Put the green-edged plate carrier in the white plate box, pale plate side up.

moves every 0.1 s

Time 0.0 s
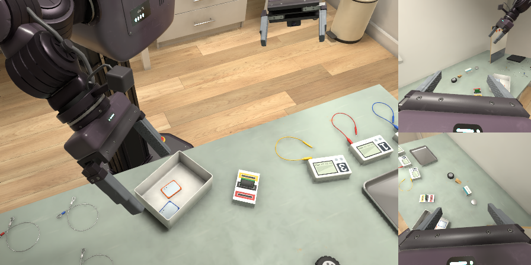C551 R484608315557576468476478405110e372570345 L551607400483519403405524521110e536623532

R499499501 L499499501500500500486
L498502499501500500500
L497507497503500500464
L495514492506499500500
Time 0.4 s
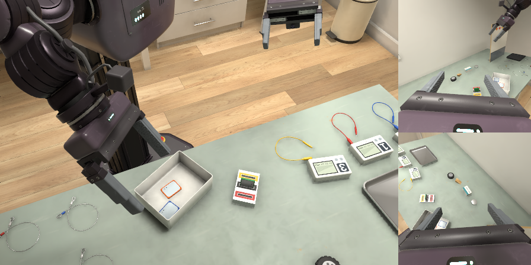C551 R484608315557576468476478405110e372570345 L550610399484522404405523522089e537623531

L493522486510499500464
L490529480514499500500
L489535477517498500500
L488538476518498500500
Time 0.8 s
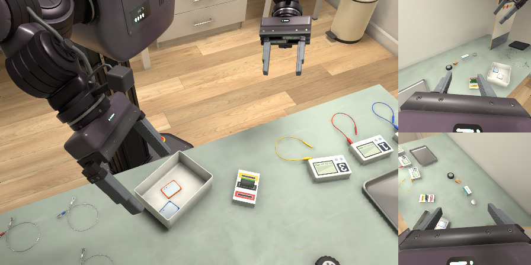C551 R484608315557576468476478405110e372570344 L546624389485543411405518524060e544624520

L488537477517499500500
L488537478517499500500
L487537478518498500500
L487536478518498499500
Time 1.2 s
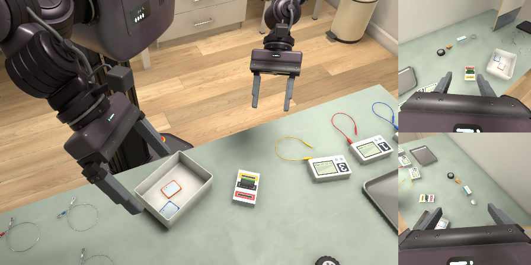C551 R484608315557576468476478405110e372570345 L542639379487563423404512526060e551626500

L487536478518498499500e510492450
L488536478518498500500e512480452
L488536478517498500500e512471453
L489533481516498500500e506474454
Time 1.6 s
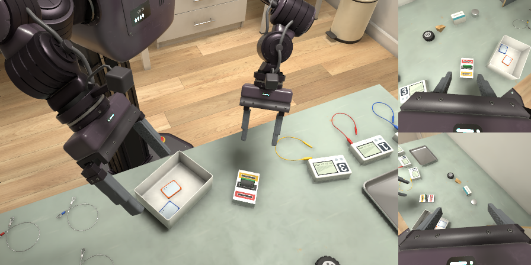C551 R484609315557576468476478405110e372570345 L535658367489583445403504526060e555618478

L490528484514499500500e500479456
L493520488511499500500e497484466
L496512494506499500500e496492478
L498506498503500500500e497497488
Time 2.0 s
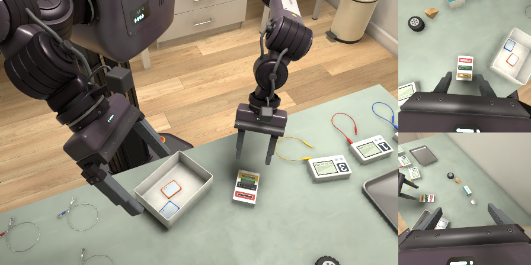C551 R484609315557576468476478405110e372570345 L533666362490590457403500525060e555611464

L498503500e500494493
L499500500
L500499501500500500500
hold
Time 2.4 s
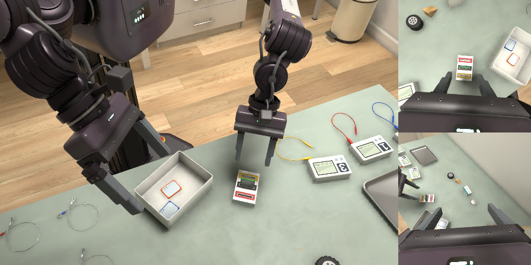C551 R484608315557576468476478405110e372570345 L533667362489590459403500525060e555609463

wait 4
L499499502
L499499503
hold
hold
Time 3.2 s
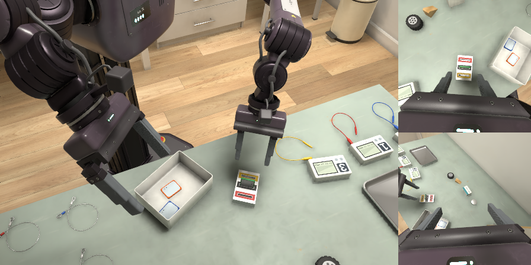C551 R484608315557576468476478405110e372570345 L533667362489590459403500525060e555610463

L499499501500500500486
L499503499
L499508496
L497514492
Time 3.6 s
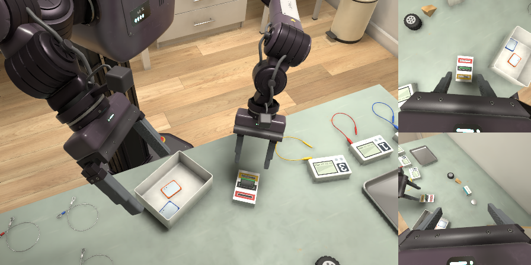C551 R484608315557576468476478405110e372570345 L532669360489590459403500525059e554610462

L495519488
L496520488
L497518491
L498512495
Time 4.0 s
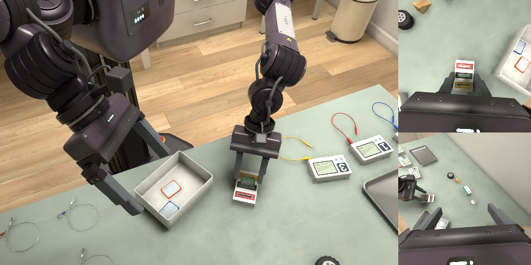C551 R484609315557576468476478405110e372570345 L531678355489591459403500525046e551613457

L499506498499499500486
hold
L500501501
hold
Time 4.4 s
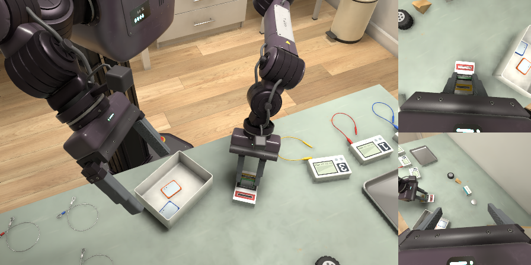C551 R484608315557576468476478405110e372570345 L531679355489590458403500524035e551614457

hold
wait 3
L500499502
L500497502
L500491501
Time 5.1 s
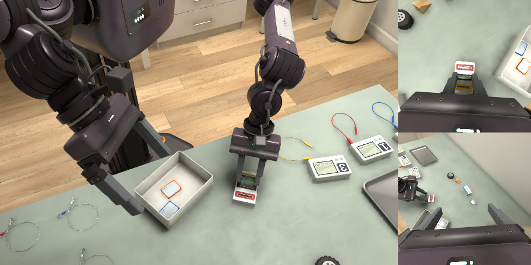C551 R484609315557576468476478405110e372570345 L531678355489590458403500524035e551614457

L499486501
L496482501500501500500
L492479501
L484478500500502500500
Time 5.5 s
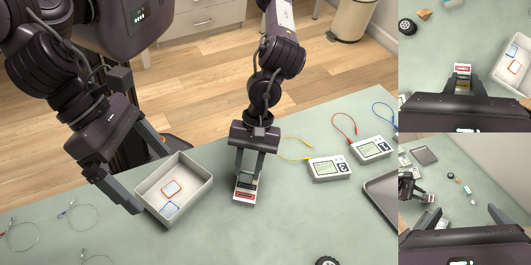C551 R484608315557576468476478405110e372570345 L528670355489590458403500525035e552611456

L475478499499504500500
L466481499498506500500
L459485499498508501500
L453491499498510501500
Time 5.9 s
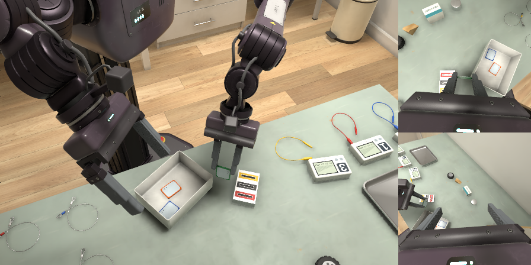C551 R484608315557576468476478405110e372570345 L512663353484589457406500535035e550609452

L451497499497511501500
L454500499497511502500
L460501499497510502500
L472501500498507501500
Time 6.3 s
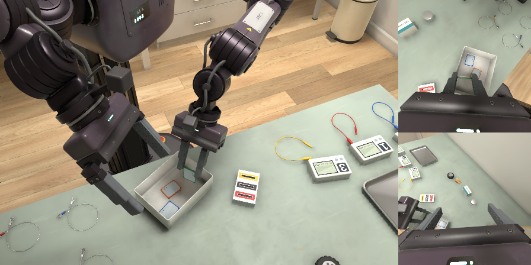C551 R484609315557576468476478405110e372570344 L495663352476587457412500548035e546611447

L485500501499504500500
L493499501
L496499501500501501500
hold
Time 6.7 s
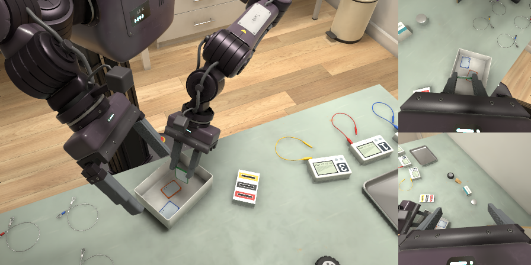C551 R484609315557576468476478405110e372570344 L490663352474587458415500552035e545611445

hold
hold
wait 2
L500504501497500501500
L501509501495500502500
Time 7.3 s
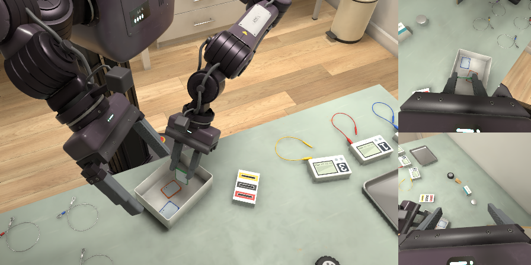C551 R484609315557576468476478405110e372570344 L490664352473586456415500552035e545613447

L503515501492500504500
L504520501489500506500
L505522501489500507500e501528532
L504521501490501506500
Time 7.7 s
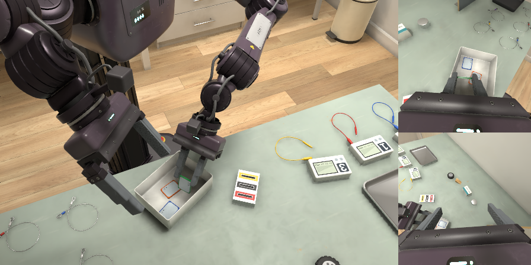C551 R484608315557576468476478405110e372570344 L492674352466575444415500552035e547622458

L503518501492500504500
L502514502
L501509504500500500500
L503506506503500499500
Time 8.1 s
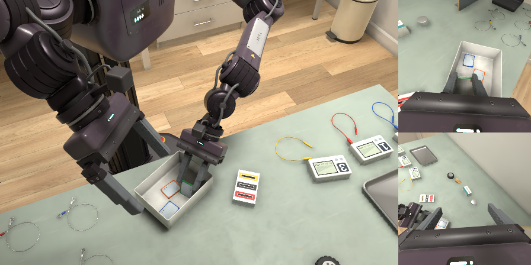C551 R484608315557576468476478405110e372570345 L493679353464572441415500552035e546627464

L504505508506500497500
L505507509509500494500
L505509509511500493500
L504509507513500492500
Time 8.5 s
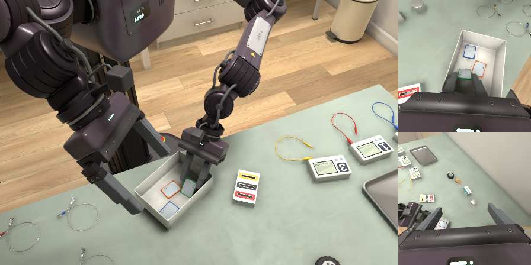C551 R484608315557576468476478405110e372570345 L495682356469581450415500552035e546624459

L503509506514500491500
L502508505515500490500
L502508505515500490500
L501508505514500491500
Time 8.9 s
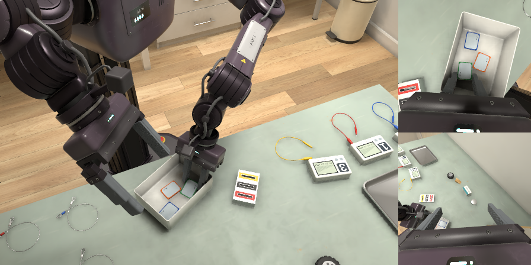C551 R484609315557576468476478405110e372570345 L496686358483594471415500553035e542618446

L501506504511499493500
L500503503507499495500
hold
Le498495494
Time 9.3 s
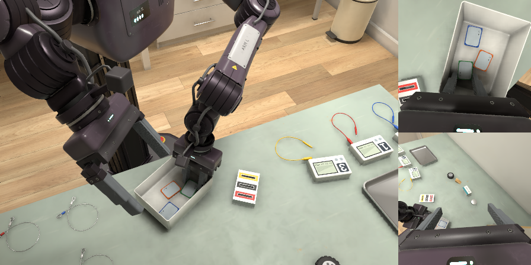C551 R484609315557576468476478405110e372570344 L497688358489597480414501552035e537614438

L501500502501500500500
hold
hold
L499500501500501500505
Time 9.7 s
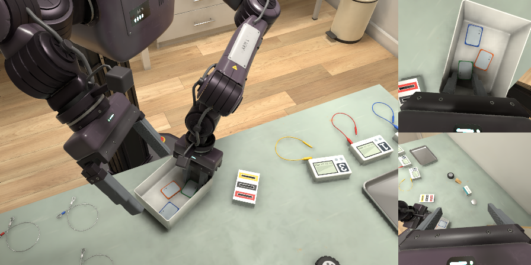C551 R484609315557576468476478405110e372570344 L497688358488597481414500552035e537614438

hold
hold
hold
L500498501
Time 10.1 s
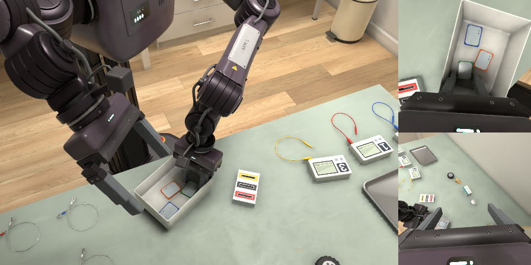C551 R484609315557576468476478405110e372570344 L497688358488597481415500553040e537614438

L499495501e501493497
L498492501e502489496
L496484501e502484494
L495476501e503479494
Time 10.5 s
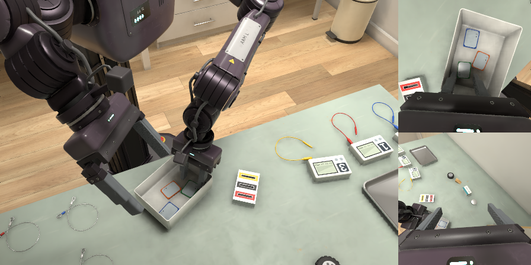C551 R484608315557576468476478405110e372570344 L496683358488597481415500552040e538609436

L495468501499500500500e506471495
L496461502497500501506e510466499
L498455504494500504500e518464510
L500453505491500506520e521474518
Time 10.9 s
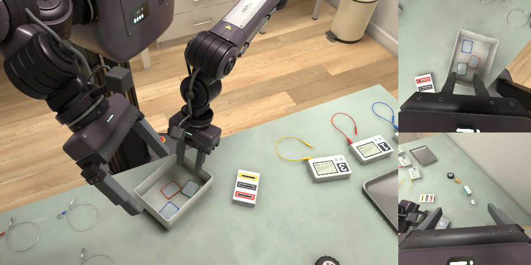C551 R483609315557576468476478405110e372570344 L494665359485595474415501552040e543595438

L502459506491500506500e519487521
L502469505492500505500
L501483502496500503500
hold
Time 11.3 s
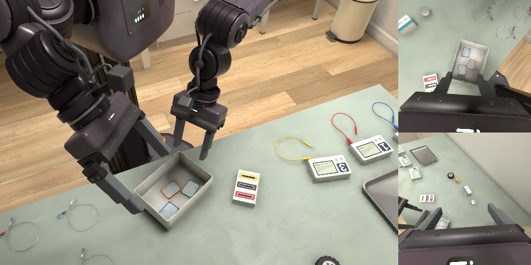C551 R484608315557576468476478405110e372570344 L495654360479591465415500552060e550591445

hold
hold
hold
L500499503
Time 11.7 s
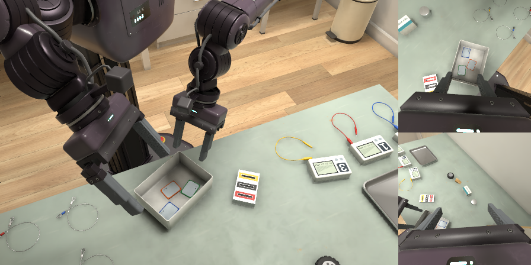C551 R484608315557576468476478405110e372570344 L495654360479592466415500552060e550591445

hold
L500499501499500500500
hold
hold
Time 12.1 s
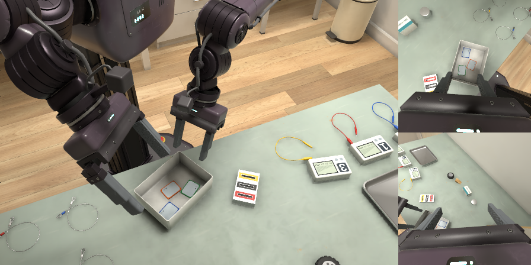C551 R484609315557576468476478405110e372570344 L495654360479591465415501552060e550591446

hold
hold
hold
hold
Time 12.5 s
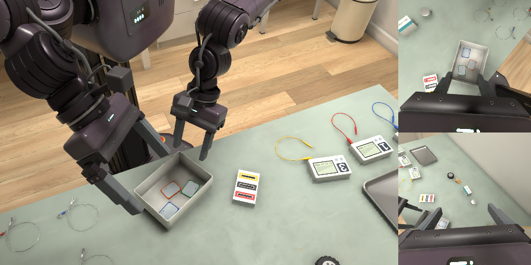C551 R484608315557576468476478405110e372570344 L495654360479591465415501552060e550591446

hold
hold
hold
hold
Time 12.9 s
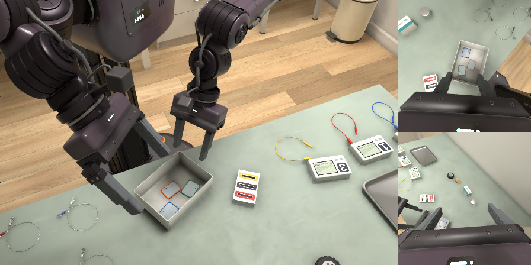C551 R484608315557576468476478405110e372570344 L495654360479591465415501552060e550591446

done
